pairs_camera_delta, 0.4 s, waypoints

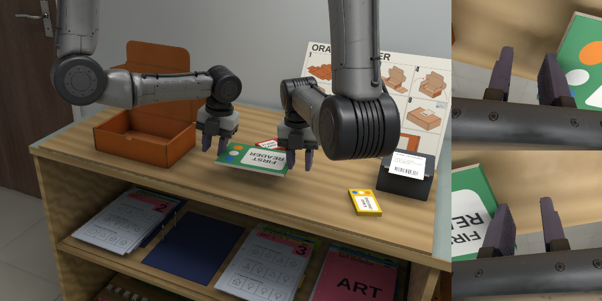R 179 29 1062, 9 90 43, 93 8 -36, 31. L -29 -8 1131, -13 86 49, 93 28 -25, 31. Base. Camera 1404, 2 -88 -47

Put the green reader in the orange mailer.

R: position x=-49 y=-47 z=+20 rotation rx=+0.5 ry=+2.4 rz=+1.6 grip=+1 | L: position x=-39 y=-51 z=+28 rotation rx=-0.3 ry=+2.7 rz=+1.1 grip=+1 | base forward=+0 left=+1 turn_left=+0.0
